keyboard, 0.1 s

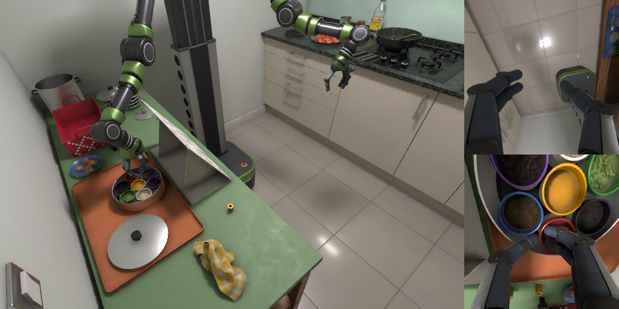R -440 715 706, -10 99 -10, -69 -14 -71, 8, tips 0 -12 145, 12 13 147, -12 12 146. L 473 601 1124, 0 100 0, -95 0 -32, 60, tips 0 39 145, 12 -38 147, -12 -38 147. Base. Camera 1627, -4 67 74, 100 6 0

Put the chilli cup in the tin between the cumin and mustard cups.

R> z4 thumb 0 -2 0
